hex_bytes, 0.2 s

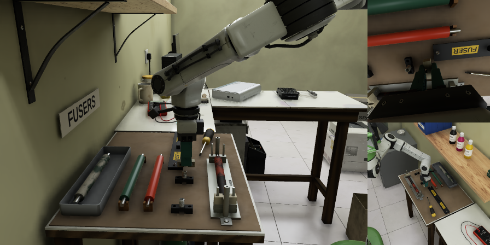R 8 357 776, 0 100 0, -3 0 100, 17. Base. Camera 398, 0 31 95, 100 0 0

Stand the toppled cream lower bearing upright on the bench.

81D7B08977FD7FD88DFF9800800800
